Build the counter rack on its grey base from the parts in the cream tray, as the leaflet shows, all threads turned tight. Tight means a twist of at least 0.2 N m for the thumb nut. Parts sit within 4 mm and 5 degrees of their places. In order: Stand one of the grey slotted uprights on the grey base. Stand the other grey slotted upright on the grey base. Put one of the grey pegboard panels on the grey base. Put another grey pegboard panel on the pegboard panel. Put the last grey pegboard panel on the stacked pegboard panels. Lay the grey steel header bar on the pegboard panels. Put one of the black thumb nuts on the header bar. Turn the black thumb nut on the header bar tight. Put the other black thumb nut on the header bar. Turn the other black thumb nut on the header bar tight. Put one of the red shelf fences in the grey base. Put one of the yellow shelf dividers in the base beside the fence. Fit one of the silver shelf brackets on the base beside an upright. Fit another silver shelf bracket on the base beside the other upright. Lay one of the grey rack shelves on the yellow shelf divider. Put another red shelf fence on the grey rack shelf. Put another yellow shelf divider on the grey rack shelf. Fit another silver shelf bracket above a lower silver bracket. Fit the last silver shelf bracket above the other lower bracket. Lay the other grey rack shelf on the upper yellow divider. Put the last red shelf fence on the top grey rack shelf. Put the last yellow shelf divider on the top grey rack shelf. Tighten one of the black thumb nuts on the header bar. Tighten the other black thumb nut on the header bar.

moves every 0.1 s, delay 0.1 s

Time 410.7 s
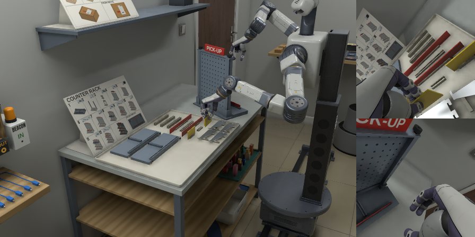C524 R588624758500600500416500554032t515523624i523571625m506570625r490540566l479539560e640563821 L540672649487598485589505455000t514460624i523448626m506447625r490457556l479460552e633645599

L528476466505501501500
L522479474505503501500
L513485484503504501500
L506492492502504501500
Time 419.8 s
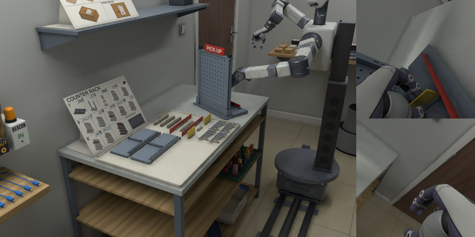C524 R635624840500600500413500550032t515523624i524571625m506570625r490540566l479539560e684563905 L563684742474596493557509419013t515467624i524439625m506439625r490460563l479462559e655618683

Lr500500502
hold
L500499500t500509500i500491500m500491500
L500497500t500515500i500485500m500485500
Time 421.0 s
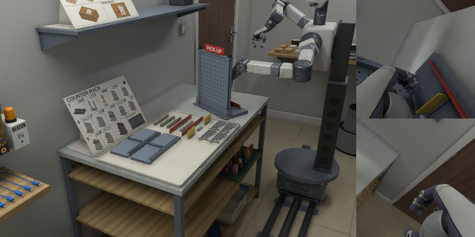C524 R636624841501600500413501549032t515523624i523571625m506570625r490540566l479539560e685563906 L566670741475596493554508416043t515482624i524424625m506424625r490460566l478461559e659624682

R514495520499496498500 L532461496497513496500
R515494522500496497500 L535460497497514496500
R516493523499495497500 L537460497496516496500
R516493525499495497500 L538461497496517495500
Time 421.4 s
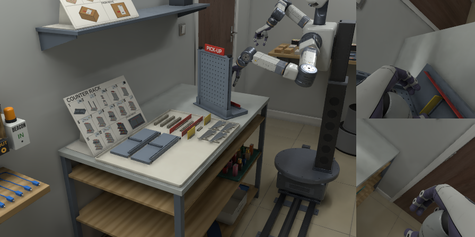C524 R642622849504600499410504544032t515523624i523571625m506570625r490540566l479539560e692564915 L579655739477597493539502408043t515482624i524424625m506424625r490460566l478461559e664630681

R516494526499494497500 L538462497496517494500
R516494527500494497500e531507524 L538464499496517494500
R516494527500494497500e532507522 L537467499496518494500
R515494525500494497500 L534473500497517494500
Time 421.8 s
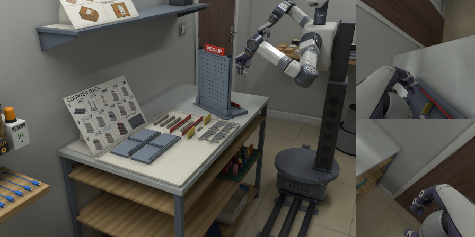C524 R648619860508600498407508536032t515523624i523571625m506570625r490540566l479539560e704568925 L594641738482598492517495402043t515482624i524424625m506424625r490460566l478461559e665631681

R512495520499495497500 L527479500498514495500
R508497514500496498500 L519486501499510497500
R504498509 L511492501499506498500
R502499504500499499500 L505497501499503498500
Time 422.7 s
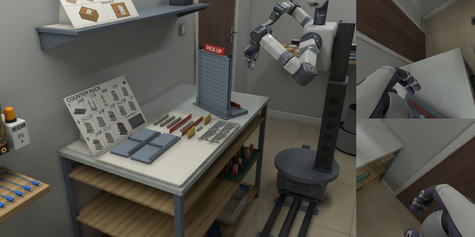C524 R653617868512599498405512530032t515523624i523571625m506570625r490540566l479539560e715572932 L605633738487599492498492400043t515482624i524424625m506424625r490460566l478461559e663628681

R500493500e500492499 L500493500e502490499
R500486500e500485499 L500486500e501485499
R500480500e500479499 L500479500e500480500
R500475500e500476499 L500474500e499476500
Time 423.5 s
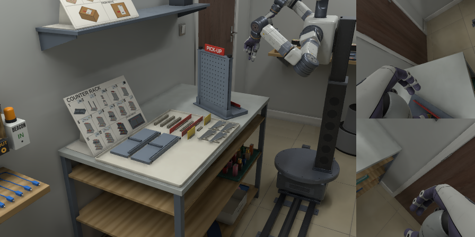C524 R653603868512599498405512530032t515523624i523571625m506570625r490540566l479539560e715559932 L605619738487599492498492400043t515482624i524424625m506424625r490460566l478461559e662615681

R500477500e500476500 L500478500e501477500
R500476500e500476500 L500476500e500476500
R500476500e500476500 L500475500e500476500
R500477500e500477500 L500477500e500477500
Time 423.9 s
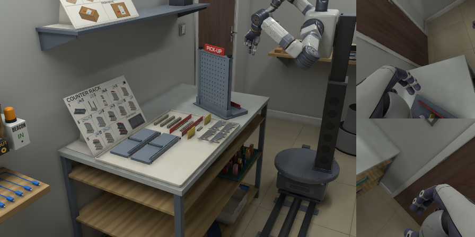C524 R653594867512599498405512530032t515523624i523571625m506570625r490540566l479539560e715549932 L605610738487599492498492400043t515482624i524424625m506424625r490460566l478461559e663605681

R500477500e500477500 L500477500e500477500
R500478500e500477500 L500478500e501477500
R500477500e500476500 L500477500e500477500
R500477500e500476500 L500477500e501477500
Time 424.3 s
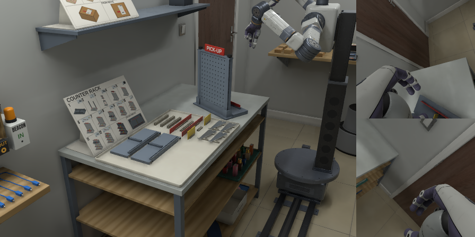C524 R653585868512599498405512530032t515523624i523571625m506570625r490540566l479539560e715540932 L605600738487599492498492400043t515482624i524424625m506424625r490460566l478461559e662596681

R500480500e499477500 L500480500e502478500
R500486500e499482501 L500486500e503483500
R500493500 L500493500e502491500
hold
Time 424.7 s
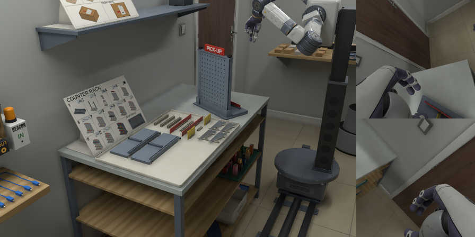C524 R653577867512599498405512530032t515523624i523571625m506570625r490540566l479539560e715532932 L605593738487599492498492400043t515482624i524424625m506424625r490460566l478461559e663587681

hold
hold
hold
hold
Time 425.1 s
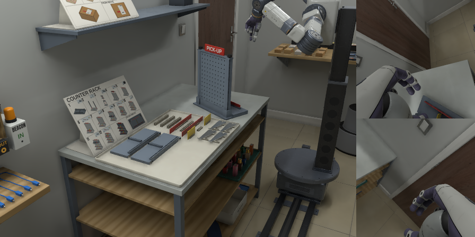C524 R653577867512599498405512530032t515523624i523571625m506570625r490540566l479539560e715531932 L605592738487599492498492400043t515482624i524424625m506424625r490460566l478461559e663587681

B500501500
B501504499
B501508497
B500513495
B501518493
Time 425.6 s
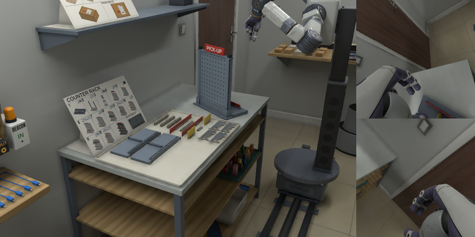C524 R653577867512599498405512530032t515523624i523571625m506570625r490540566l479539560e714531931 L604592738487599492497492400043t515482624i524424625m506424625r490460566l478461559e662587680

B502522492
B501527490
B501532489
B502537487
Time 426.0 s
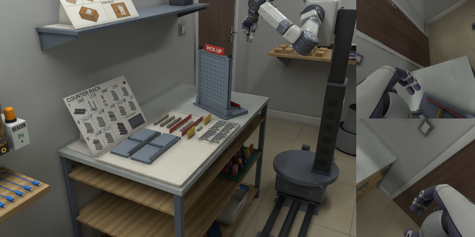C524 R650577861512599498406512532032t515523624i523571625m506570625r490540566l479539560e713531924 L598592733486599492495492400043t515482624i524424625m506424625r490460566l478461559e655587674

B501540485
B501545483
B501548483
B499552482
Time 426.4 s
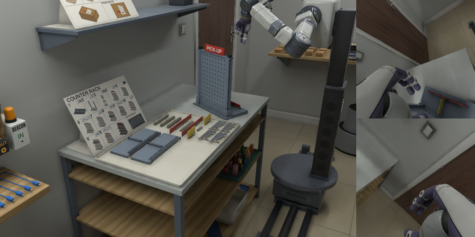C524 R644577849512599497408512537032t515523624i523571625m506570625r490540566l479539560e710531909 L587592723486599493491492401043t515482624i524424625m506424625r490460566l478461559e641587662

B498556480
B499559479
B498562478
B495565477
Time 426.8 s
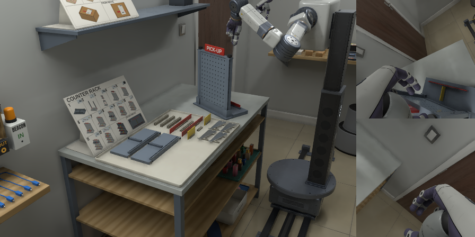C524 R636577830511599497410512543032t515523624i523571625m506570625r490540566l479539560e705531883 L571592709486599494484492402043t515482624i524424625m506424625r490460566l478461559e617587642

B494567476
B494569475
B492571474
B490573474
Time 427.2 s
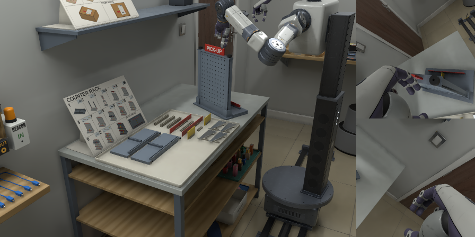C524 R628577812511599496413512548032t515523624i523571625m506570625r490540566l479539560e701531864 L555592695485599495478492403043t515482624i524424625m506424625r490460566l478461559e601587628

B488575474
B486575474
B485574473
B484574473
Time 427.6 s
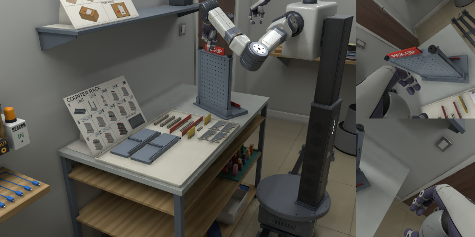C524 R619577789511599495417512555032t515523624i523571625m506570625r490540566l479539560e696531835 L537592678485599496470492405043t515482624i524424625m506424625r490460566l478461559e577587607

B483575473
B481574473
B479572474
B479570474
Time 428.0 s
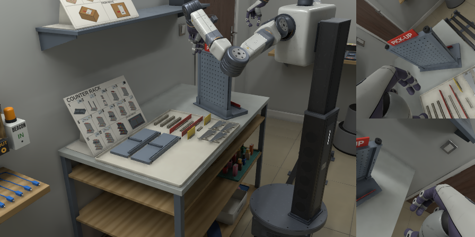C524 R609577763511599494422512562032t515523624i523571625m506570625r490540566l479539560e689531797 L517592659485599497462492408043t515482624i524424625m506424625r490460566l478461559e548587582

B478568475
B477565476
B477564476
B477561477
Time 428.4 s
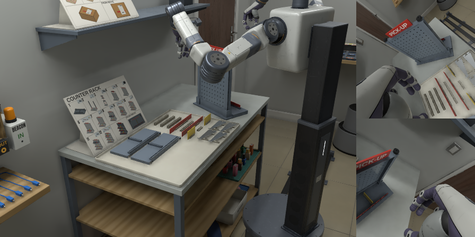C524 R601577742510599493427512567032t515523624i523571625m506570625r490540566l479539560e685531775 L503592645485599498456492411043t515482624i524424625m506424625r490460566l478461559e532587569

B477557478
B477553479
B477550480
L502499502 B478547481
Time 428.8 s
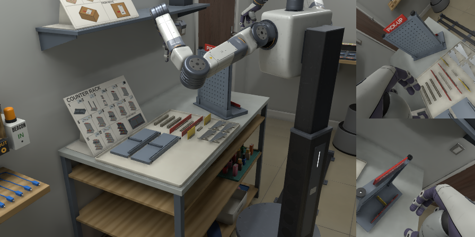C524 R594577721510599493431512572032t515523624i523571625m506570625r490540566l479539560e680531749 L490592631485599500450492414043t515482624i524424625m506424625r490460566l478461559e514587553

B479544483
B480540484
B481536485
B484531487
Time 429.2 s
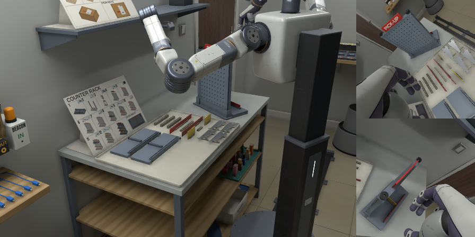C524 R589577705509599492435512575032t515523624i523571625m506570625r490540566l479539560e676531728 L480592620485599500446492416043t515482624i524424625m506424625r490460566l478461559e500587541

B485527489
B487523491
B489520492
B491515493
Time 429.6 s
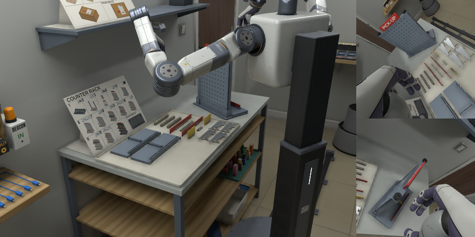C524 R586577694509599492438512577032t515523624i523571625m506570625r490540566l479539560e673531714 L474592613485599501443492418043t515482624i524424625m506424625r490460566l478461559e491587534

B494510495
B497507497
hold
hold
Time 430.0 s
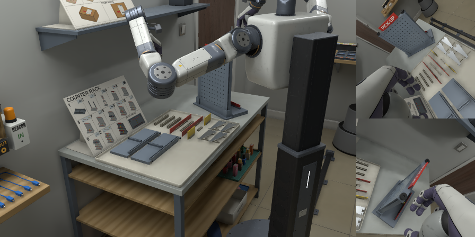C524 R584576689509599492439512578032t515523624i523571625m506570625r490540566l479539560e672531708 L471592610485599501441492419043t515482624i524424625m506424625r490460566l478461559e487587531

hold
hold
hold
hold
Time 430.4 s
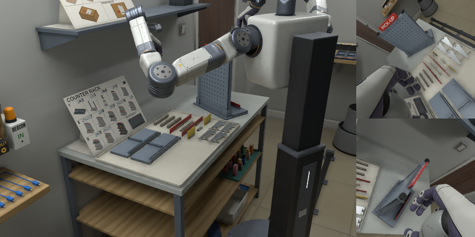C524 R584577690509599492439512578032t515523624i523571625m506570625r490540566l479539560e672531708 L471592611485599501441492419043t515482624i524424625m506424625r490460566l478461559e487587531

hold
hold
hold
R505499502500499500500
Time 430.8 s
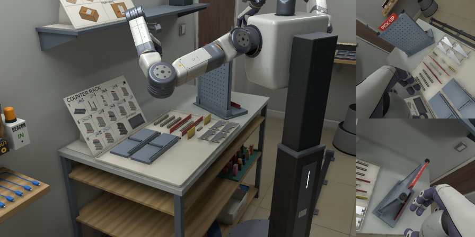C524 R584577690509599492439512578032t515523624i523571625m506570625r490540566l479539560e672531708 L471592611485599501441492419043t515482624i524424625m506424625r490460566l478461559e487587531

R511498505499497499500
R523496511499494498500
R533495517498492498500
R543495523498489497500
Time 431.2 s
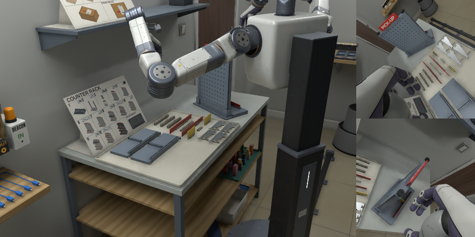C524 R590576692511599491435514575032t515523624i524571625m506570625r490540566l479539560e677533708 L471592611485599501441492419043t515482624i524424625m506424625r490460566l478461559e487587531

R548495526498487497500
R550496528499485496500
R549498528499484496500e546526478
R549501528500483495500e541525477
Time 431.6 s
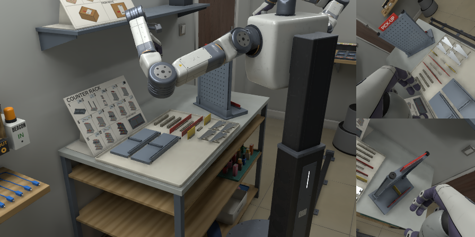C524 R609574703517598491423518562032t515523624i523571625m506570625r490540566l479539560e697544702 L471592611485599501441492419043t515482624i524424625m506424625r490460566l478461559e487587531

R549505527502483495500e536524476 L499500500
R549508526503482495500e533523475
R550511524504482495500
R550514522506482495500
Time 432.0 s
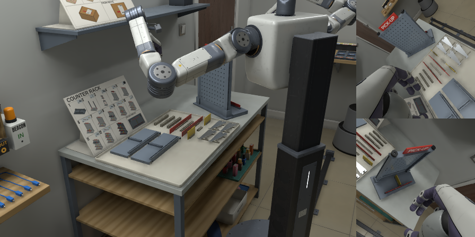C524 R629576713524597498412522543032t515523624i523571625m506570625r490540566l479539560e712553692 L471592611485599501441492419043t515482624i524424625m506424625r490460566l478461559e487587531

R549518518507482495500
R545519514507484495500
R540518510506486495500
R529513507505490496500
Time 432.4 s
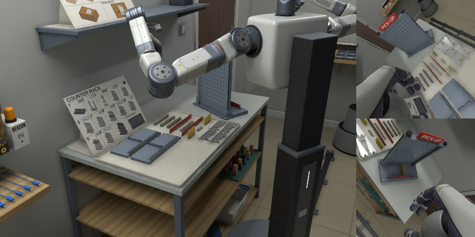C524 R648583721529595512406525524032t515523624i523571625m506570625r490540566l479539560e723563681 L471592611485599501441492419043t515482624i524424625m506424625r490460566l478461559e486587531

R518509504504494497500
R508504502502497499500
hold
hold
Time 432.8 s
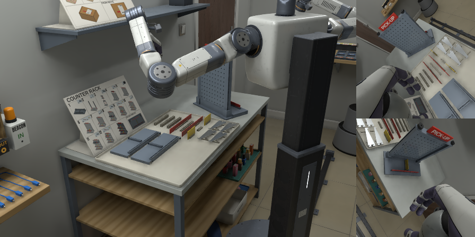C524 R655586722530594519405527518032t515523624i523571625m506570625r490540566l479539560e727566674 L471592611485599501441492419043t515482624i524424625m506424625r490460566l478461559e486587531

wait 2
L500502500
L499505501500500499500
L498509502500500498500
L498512503501501497500e502508501
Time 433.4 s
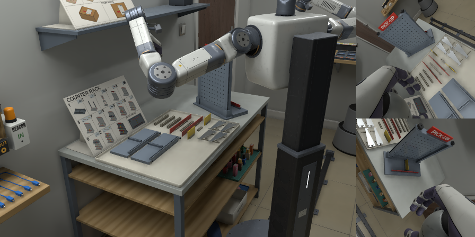C524 R655586722530594518405527518032t515523624i523571625m506570625r490540566l479539560e727566674 L471593611485599501441492419043t515482624i524424625m506424625r490460566l478461559e487587531

L498516503501501496500e502513504
L498520504501502495500e503515503
L498524506501502494500e503516504
L499528508502503494500e503518506
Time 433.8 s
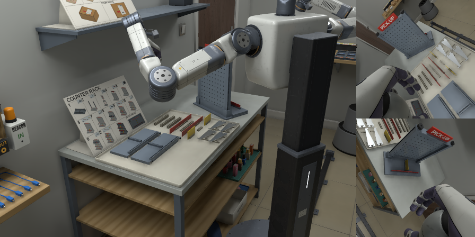C524 R655586722530594518405527518032t515523624i523571625m506570625r490540566l479539560e727566674 L471599612490599502440496420043t515482624i524424625m506424625r490460566l478461559e487591531

L501531511502503493500e503519508
L503535513502504493500e504522510
L506538516502505492500e504523512
L509540519502506492500e504525515
